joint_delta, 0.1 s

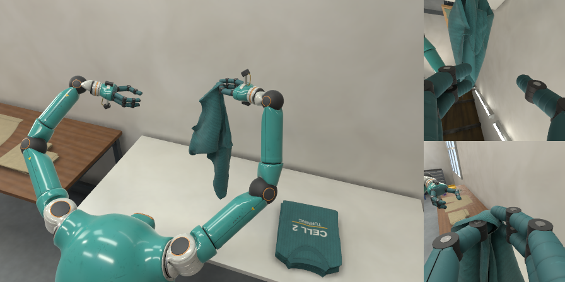R joints 108 64 -25 61 117 -75 69, 531 -189 744, 47 87 -13, 88 -47 2, 0, tips 0 -6 145, 12 4 147, -12 4 147. L joints 104 78 -49 79 -35 63 55, 511 167 632, 34 -91 -25, 94 34 2, 54, tips 0 36 144, 12 -35 147, -12 -36 147. Torso joints 479. Base. Camera -549 -499 1319, 76 24 -60, 32 -95 2

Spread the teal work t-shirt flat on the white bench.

R497499500500500501500500t500528481i500478487m500477487 L473518484544517506475499t500499501i500500499m500501500 B500500500
